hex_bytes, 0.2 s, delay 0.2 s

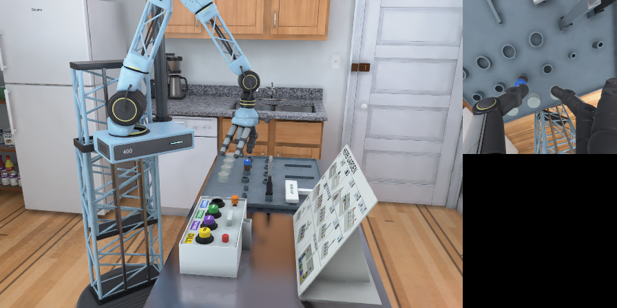R 61 494 1548, -3 100 -5, -52 -6 -85, 44, tips 0 -34 176, 30 122 159, 0 32 178, -30 125 157. Camera 1538, 0 31 95, 100 -1 0

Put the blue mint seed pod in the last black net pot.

7CE782878800800800B68800800800800800800800800800800800800
